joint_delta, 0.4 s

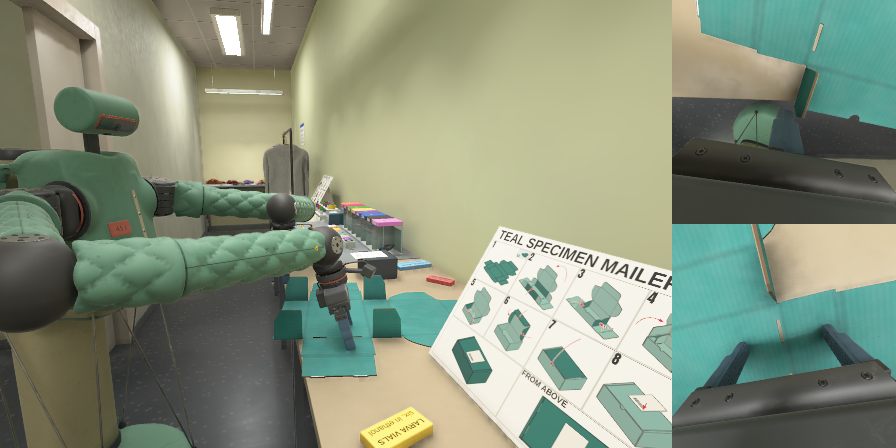R joints 88 46 -94 104 75 -75 51, 824 -187 17, 26 4 -96, 17 -99 0, 104. L joints 80 35 -80 122 84 -98 95, 614 30 61, 3 0 -100, 17 -99 0, 0. Torso joints 579. Base. Camera 919 -970 404, -15 97 -17, 99 15 -1

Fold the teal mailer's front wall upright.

R492496492495490504502501 L490475486510470501533501 T499 B500500501
